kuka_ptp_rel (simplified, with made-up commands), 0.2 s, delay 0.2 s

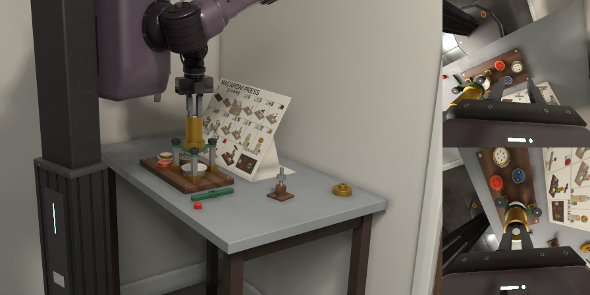R joints 112 11 -113 116 -64 11 131, 351 0 217, 0 0 -100, 89 -45 0, 17. L joints 121 49 -124 126 -71 11 -63, 387 201 243, -1 0 -100, 72 70 -1, 47. Torso joints 754. Base. Camera -910 -1163 630, 74 61 -29, 64 -76 2

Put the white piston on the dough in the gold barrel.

R: PTP_REL {A1 -0.02, A2 0.01, A3 -0.01, A4 -0.05, A5 0.00, A6 0.01, A7 -0.05}
R: GRIP(31.6)
L: PTP_REL {A1 -0.02, A2 -0.03, A3 0.00, A4 -0.06, A5 0.01, A6 0.01, A7 -0.03}
